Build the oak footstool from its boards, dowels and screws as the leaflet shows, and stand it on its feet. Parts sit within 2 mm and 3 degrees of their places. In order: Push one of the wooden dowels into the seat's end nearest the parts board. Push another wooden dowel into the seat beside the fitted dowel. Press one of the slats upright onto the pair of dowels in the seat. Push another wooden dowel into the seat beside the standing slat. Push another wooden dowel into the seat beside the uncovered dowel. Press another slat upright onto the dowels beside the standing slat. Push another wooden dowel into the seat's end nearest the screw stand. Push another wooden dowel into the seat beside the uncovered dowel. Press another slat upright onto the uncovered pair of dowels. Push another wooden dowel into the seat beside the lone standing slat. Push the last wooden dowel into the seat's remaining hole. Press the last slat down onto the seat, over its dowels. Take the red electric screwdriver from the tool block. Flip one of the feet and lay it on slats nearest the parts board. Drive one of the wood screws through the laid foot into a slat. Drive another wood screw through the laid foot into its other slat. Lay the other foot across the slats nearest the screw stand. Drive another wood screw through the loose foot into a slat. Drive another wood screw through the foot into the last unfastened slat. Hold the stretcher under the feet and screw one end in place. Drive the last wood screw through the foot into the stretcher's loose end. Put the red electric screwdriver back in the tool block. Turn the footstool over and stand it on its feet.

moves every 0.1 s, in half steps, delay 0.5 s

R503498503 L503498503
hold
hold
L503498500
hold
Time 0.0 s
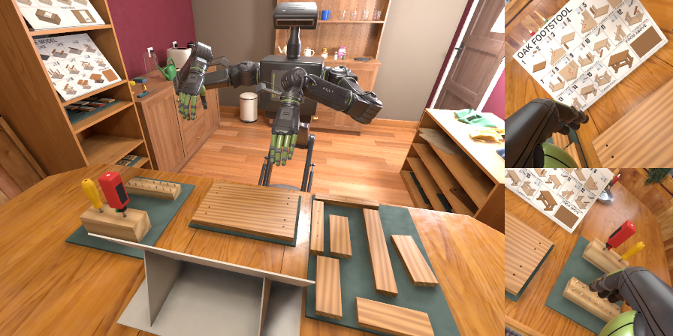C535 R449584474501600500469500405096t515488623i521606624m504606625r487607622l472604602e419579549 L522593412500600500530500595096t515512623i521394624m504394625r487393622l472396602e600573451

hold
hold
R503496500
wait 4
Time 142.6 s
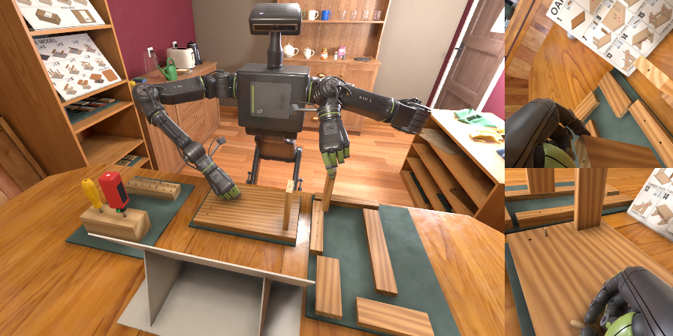C535 R486647424544586524549500413000t517534606i519553608m507544574r490540566l479539559e401571477 L559597393528596493524500597037t515490625i515418625m506456567r490458559l478459554e624571425

R501486501t500501499i500498499m500500497r500500497l500500498
R501480501m500500497r500500497l500500497
R500476503m500500497r500500497
R500472503t500502500i500498500m500500497l501501498
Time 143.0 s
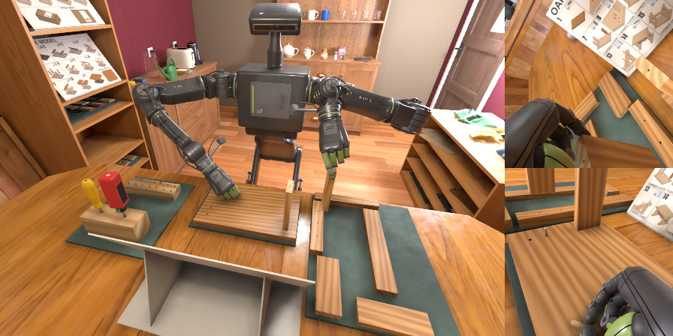C535 R486647424544586524549500413000t517538606i519552607m506543574r490540566l479539559e401571477 L559597393528596493524500597037t515490625i515418625m506456567r490458559l478459554e624571425

R500470503t500503499m500500497r500501498l501501498
R500480503i501497499m500500497r500501498l500501498
Rt500502499i500498499r499501498l500501498e503490497
hold
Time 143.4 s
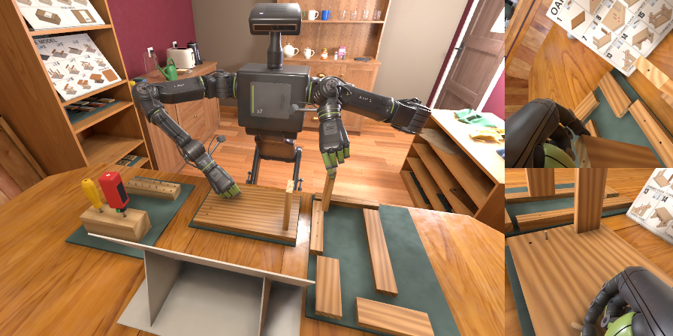C535 R486644424544586524548500413000t517538606i519551607m506543571r490540563l479539557e400569478 L559597393528596493524500597037t515490625i515418625m506456567r490458559l478459554e624571425

Rm500500501l501500500
Rr500500501
Rt501500500i500502500m500500502r500500502l500500502
Rt500495501i499508500m500500502r500498503l501499504
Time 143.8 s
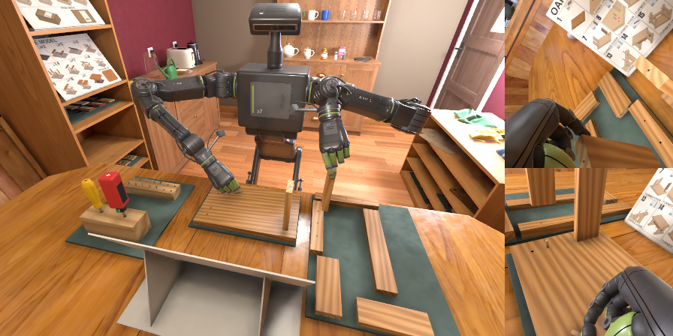C535 R486640424545586524548500412000t517539606i520550607m506544567r491541560l479540554e400567478 L559597393528596493524500597037t515490625i515418625m506456567r490459559l478459554e624572425

Rt500493501i498511501m500500502r500498504l500499504
Ri499509501m500500502l501498503
Rm500500502r500500502l500500502
Rm500500502l500500501
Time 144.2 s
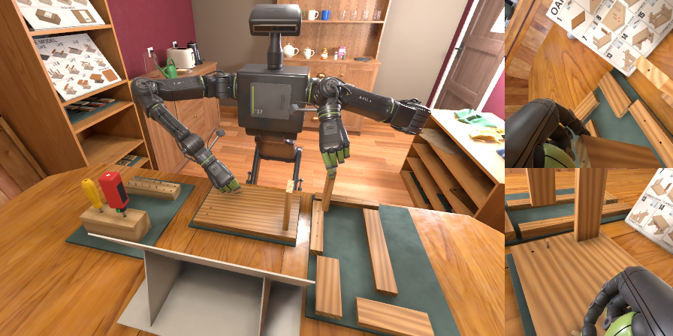C535 R486640424544586524548500413000t517539606i519551607m506543568r490541560l479541554e400566478 L559597393528596493524500597037t515490625i515418625m506456567r490458559l478459554e624572425

Rt500499500m500500502r500501501l500500501
R501500501m500500502r500501501
R500508500m500500502
R500516500500500503500m500500502r500500501
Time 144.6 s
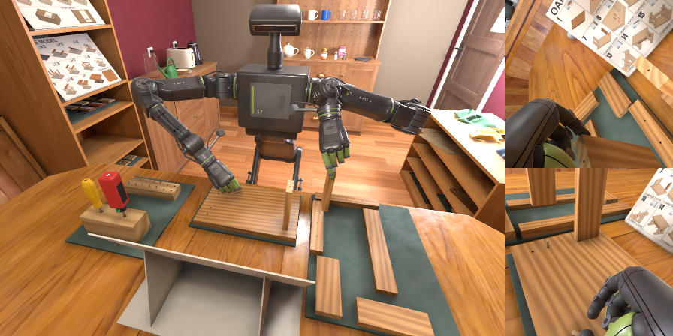C535 R486640424544586524548500413006t517532607i518562608m506543571r490539565l479539559e400566478 L559597393528596493524500597037t515490625i515418625m506456567r490458559l478459554e624572425

R500512500
hold
R500498503
hold
hold
